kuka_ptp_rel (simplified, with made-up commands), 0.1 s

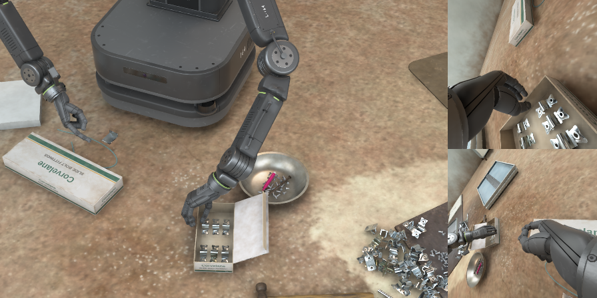R joints 83 39 -132 97 -127 -10 -52, 455 -41 207, -30 91 -30, 82 8 -56, 0, tips 27 66 80, 24 92 102, 5 34 54, -8 32 49, -18 32 46. L joints 33 41 -56 56 104 -35 -97, 542 300 46, 29 11 -95, -35 94 0, 12, tips 13 -31 104, 18 -55 105, 3 -56 105, -11 -57 102, -23 -52 92. Torso joints 110. Camera 1614 775 1482, -66 -25 -71, -36 93 1

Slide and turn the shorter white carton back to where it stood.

L: PTP_REL {A1 0.93, A2 3.29, A3 -2.61, A4 5.41, A5 -1.26, A6 1.37, A7 4.89}
L: GRIP(22.7)
L: SET_thumb({thumb_x -0.1, thumb_y 2.5, thumb_z 0.8})
L: SET_index({index_x 0.0, index_y -3.2, index_z 0.2})
L: SET_middle({middle_x 0.0, middle_y -3.7, middle_z 0.1})
L: SET_ring({ring_x 0.0, ring_y -3.2, ring_z 0.0})
L: SET_little({little_x 0.0, little_y -2.7, little_z 0.0})
